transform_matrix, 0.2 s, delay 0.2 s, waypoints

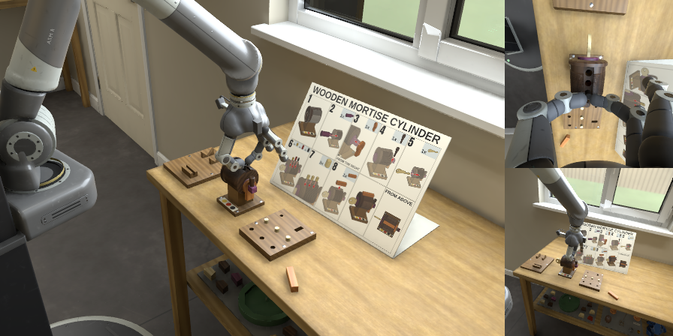R 461 -273 930, 7 3 -100, 97 -22 6, 4, tips 0 -16 158, 30 100 173, 0 11 160, -30 100 174. Camera -364 -1014 1597, 64 56 -52, 66 -75 0
matrix: 0.223 0.973 0.067 0.461 0.974 -0.225 0.026 -0.273 0.040 0.060 -0.997 0.930; gripper: 0.004; thumb: 0.000 -0.016 0.158; index: 0.030 0.100 0.173; middle: 0.000 0.011 0.160; ring: -0.030 0.100 0.174

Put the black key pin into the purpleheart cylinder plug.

matrix: 0.223 0.972 0.068 0.461 0.974 -0.225 0.024 -0.273 0.039 0.061 -0.997 0.928; gripper: 0.000; thumb: 0.000 -0.014 0.157; index: 0.030 0.100 0.174; middle: 0.000 0.009 0.159
